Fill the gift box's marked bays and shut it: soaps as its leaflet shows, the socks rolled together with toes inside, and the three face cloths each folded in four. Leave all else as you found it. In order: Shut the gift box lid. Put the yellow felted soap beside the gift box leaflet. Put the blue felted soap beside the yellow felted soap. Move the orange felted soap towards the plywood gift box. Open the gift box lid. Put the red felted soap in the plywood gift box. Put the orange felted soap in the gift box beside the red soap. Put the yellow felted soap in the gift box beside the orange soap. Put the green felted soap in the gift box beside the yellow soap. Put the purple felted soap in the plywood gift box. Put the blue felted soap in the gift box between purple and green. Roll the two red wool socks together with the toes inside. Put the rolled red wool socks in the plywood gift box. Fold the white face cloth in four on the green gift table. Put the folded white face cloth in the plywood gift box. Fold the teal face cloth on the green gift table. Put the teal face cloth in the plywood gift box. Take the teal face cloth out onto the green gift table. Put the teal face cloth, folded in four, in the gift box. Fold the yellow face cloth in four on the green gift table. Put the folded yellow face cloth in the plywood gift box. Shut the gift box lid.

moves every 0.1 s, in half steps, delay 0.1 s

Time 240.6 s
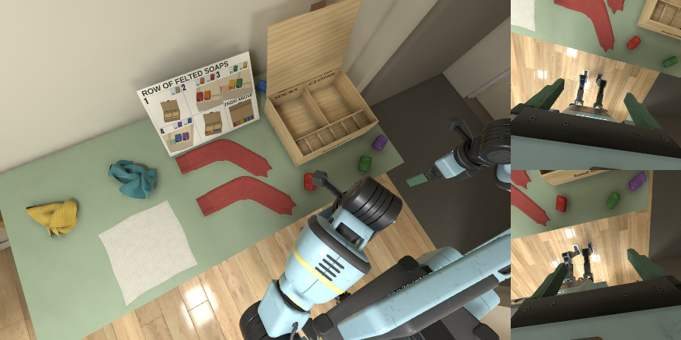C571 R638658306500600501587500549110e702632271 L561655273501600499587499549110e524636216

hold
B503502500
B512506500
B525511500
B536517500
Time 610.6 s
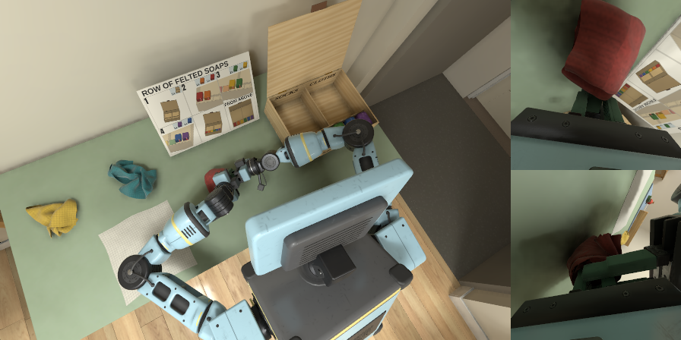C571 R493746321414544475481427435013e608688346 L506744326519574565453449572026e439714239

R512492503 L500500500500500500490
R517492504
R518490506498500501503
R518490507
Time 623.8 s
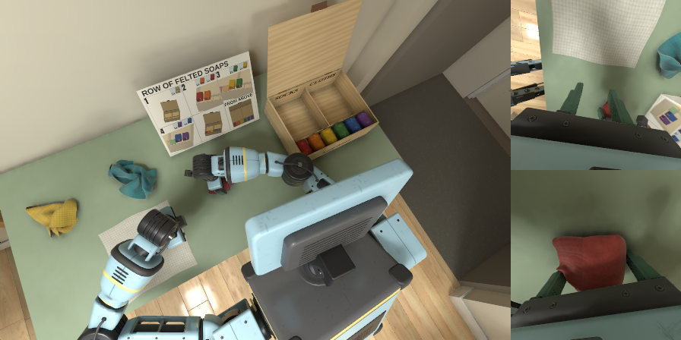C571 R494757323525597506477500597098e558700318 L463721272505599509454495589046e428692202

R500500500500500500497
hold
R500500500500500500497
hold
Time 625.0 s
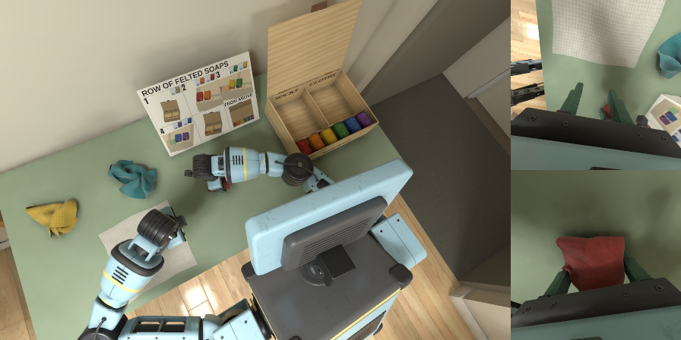C571 R494757323525597506477500597080e558700318 L463721272505599509454495589046e428692202

R500500500500500500497
hold
R500500500500500500497
hold
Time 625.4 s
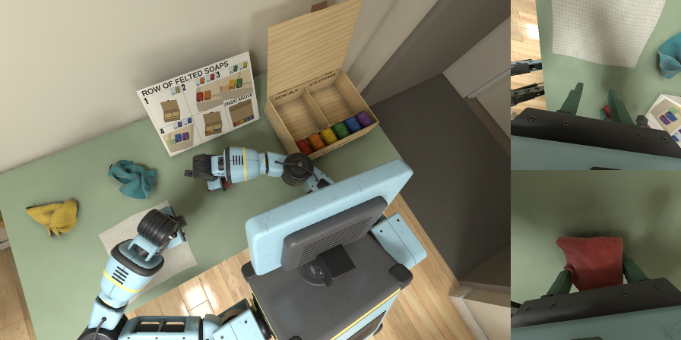C571 R494757323525597506477500597074e558700318 L463721272505599509454495589046e428692202

R500500500500500500497
hold
R500500500500500500497
hold
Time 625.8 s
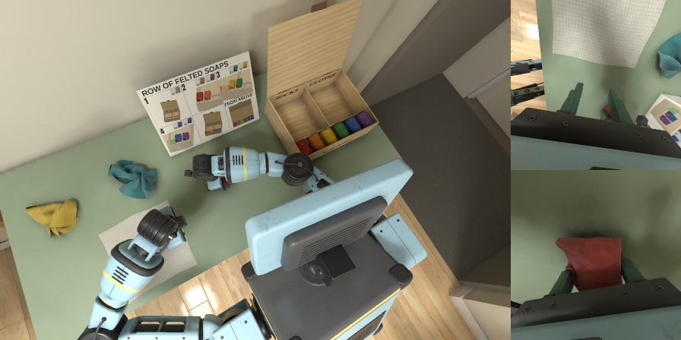C571 R494757323525597506477500597068e558700318 L463721272505599509454495589046e428692202

R500500500500500500497
hold
R500500500500500500497
hold
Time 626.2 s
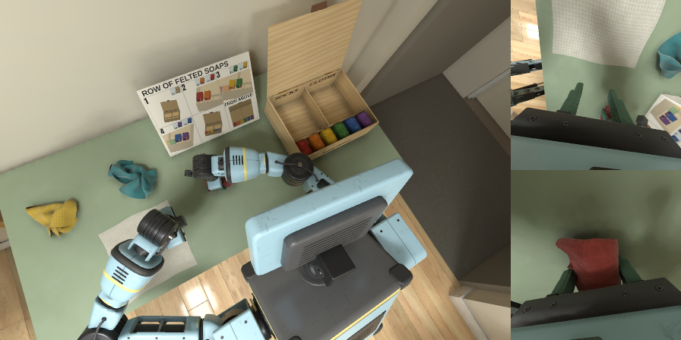C571 R494757323525597506477500597063e558700318 L463721272505599509454495589046e428692202

R500500500500500500497
hold
R500500500500500500497
hold
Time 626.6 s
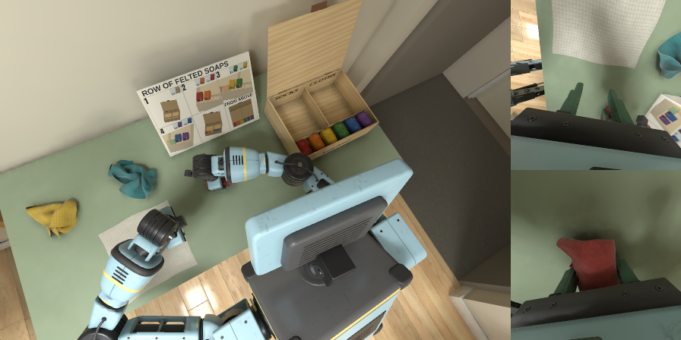C571 R494757323525597506477500597057e558700318 L463721272505599509454495589046e428692202

R500500500500500500497
hold
R500500500500500500497
hold
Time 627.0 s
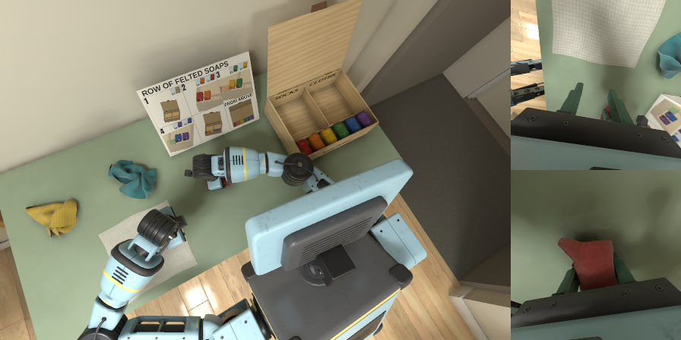C571 R494757323525597506477500597051e558700318 L463721272505599509454495589046e428692202

R500500500500500500497
hold
R500500500500500500497
hold
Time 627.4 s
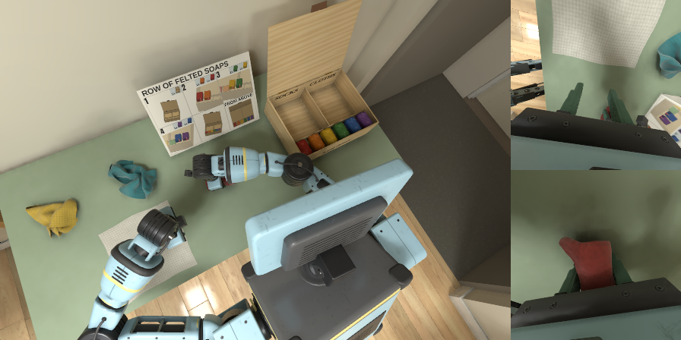C571 R494757323525597506477500597046e558700318 L463721272505599509454495589046e428692202

R501500502500500500497
hold
R500500500500500500497
hold
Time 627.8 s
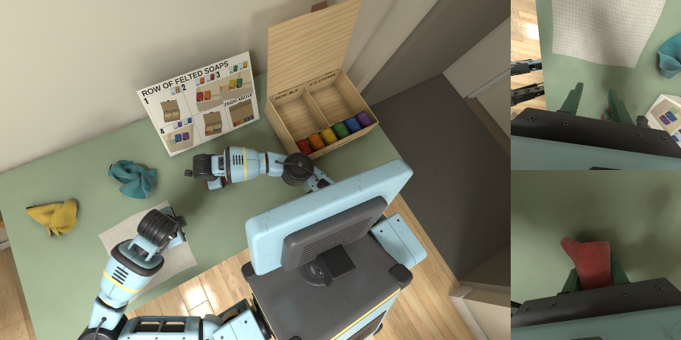C571 R495757323525597506477500597040e558700318 L463721272505599509454495589046e428692202

R500500500500500500497
hold
hold
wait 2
R500502500500500500497
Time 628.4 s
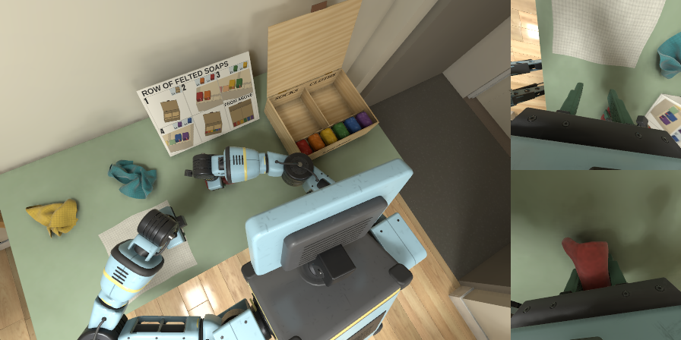C571 R495756323525597506477500597035e558700318 L463721272505599509454495589046e428692202

hold
R500500500500500500497
hold
R500500500500500500497
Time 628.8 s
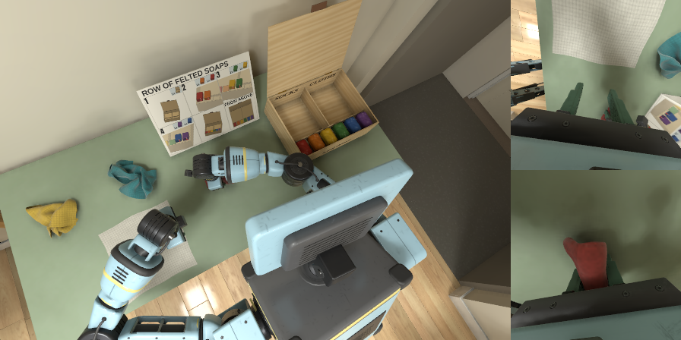C571 R495757323525597506477500597030e558700318 L463721272505599509454495589046e428692202

hold
hold
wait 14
R497478499500500504500
R496452502498498510500
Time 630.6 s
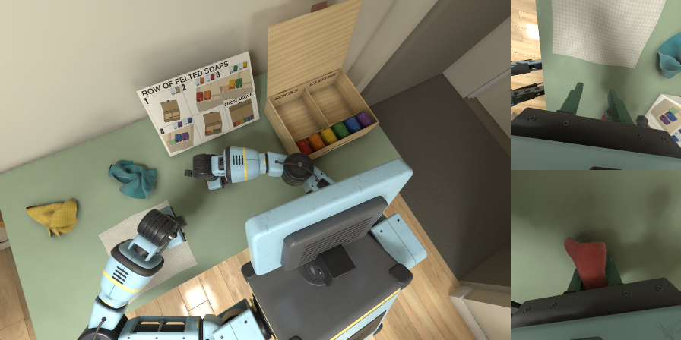C571 R495757323525597506477500597027e558700318 L463721272505599509454495589046e428692202

R498432505495496513500
R501422513494494516500e533456532
R515422524495494515500
R530428535495494513500
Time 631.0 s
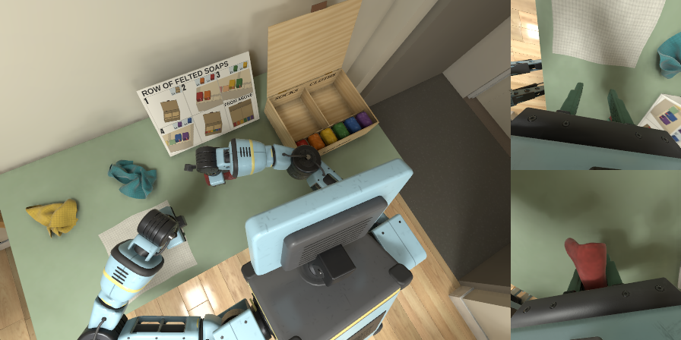C571 R494743324516599504474500597027e563692324 L463721272506599509454495589046e428692202

R540438544495494513500
R547446550497494512500
R552454552496494510500
R556462555496494510500
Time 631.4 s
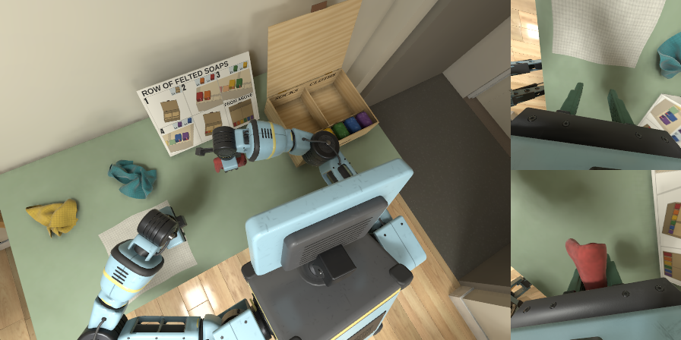C571 R503728333505600502470500595027e576687334 L463721273506599509454495589046e428692202

R557470558498494505500e563488532
R560476559498494501500e560484525 Le501496502
R562478561500494500500
R563482562500494500500
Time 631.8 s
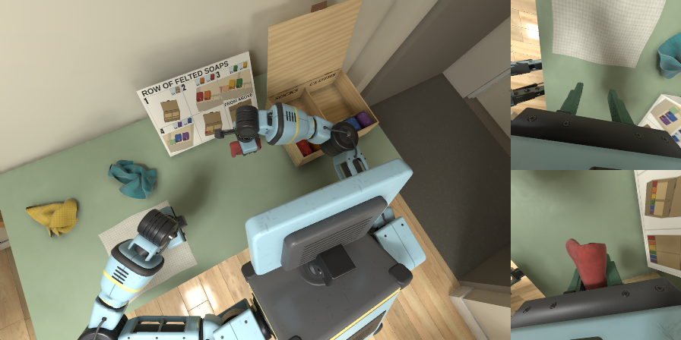C571 R516721346500600500465500594027e591684341 L463721272505599509454495589046e428692202

R562486561499494498500
R564486560499494498500e557478511 Le500500500
R565488562500496500500e560474509
R565490562500496500500
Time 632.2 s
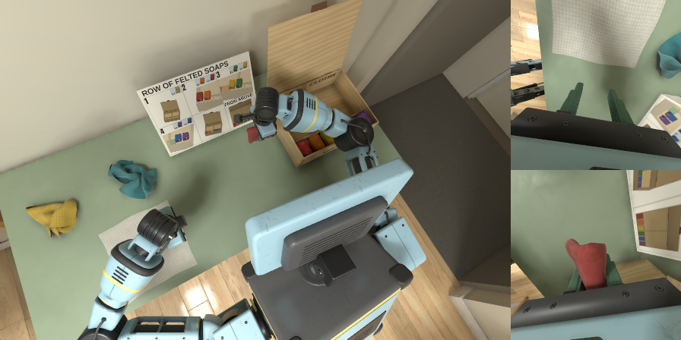C571 R530718359500600500461500592027e604682345 L463721273506599509454495589046e428692202

R565496562500494500500
R565498562
R567500561502496499500
R566504559
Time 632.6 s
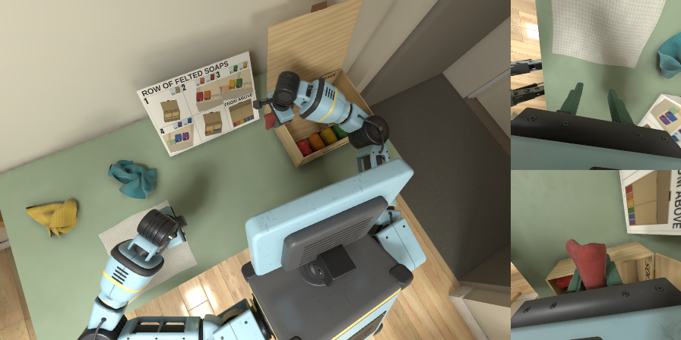C571 R543716371500600500458500591027e615681346 L463721272506599509454495589046e428692202

R565508562500498500500e539502501
R565512562500498500500e535500501
R564514560e532502499
R563516556500498500500
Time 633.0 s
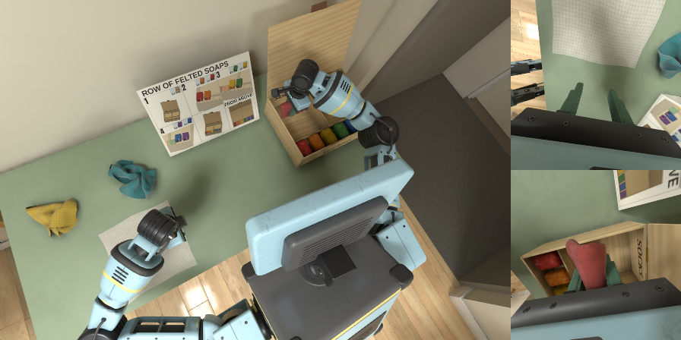C571 R558717384500600500456500590027e624682347 L463721272505599509454495589046e428692202

R549512544
R534510529502498499500
R517506515
R504502505 L500500500
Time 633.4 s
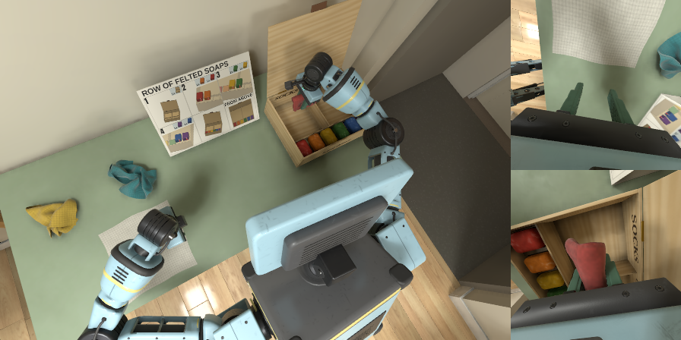C571 R571721396500600500455500589027e628684346 L463721273505599509454495589046e428692202

hold
hold
hold
hold
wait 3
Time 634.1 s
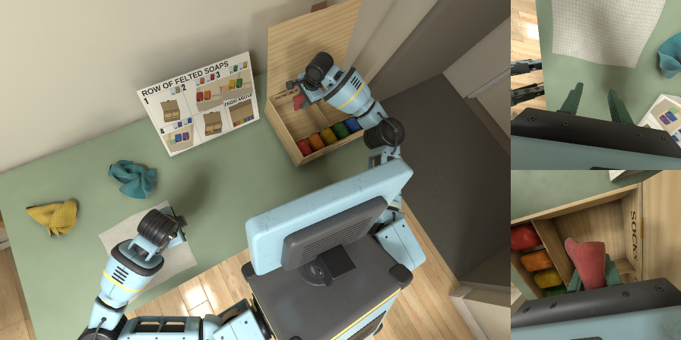C571 R572721396500600501455499589027e628684346 L463721273505599509454495589046e428692202

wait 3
R495514504
R492532508503498503500
R489546511508498503500
R490554513510500504500
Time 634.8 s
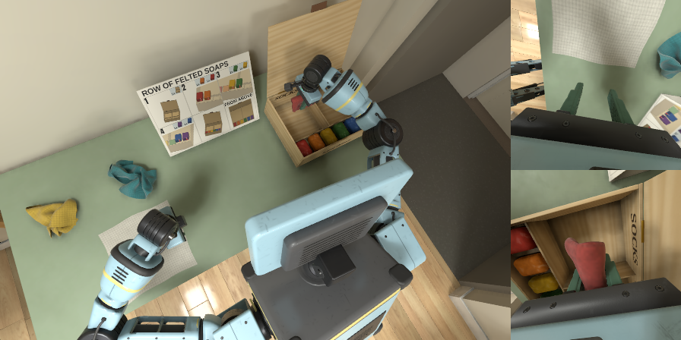C571 R571726397499600503454497589027e628685347 L463721273505599509454495589046e428692202

R489558511509498507500
R492560508509498507500
R495560504511500506500
R496560502511500506500e526522495
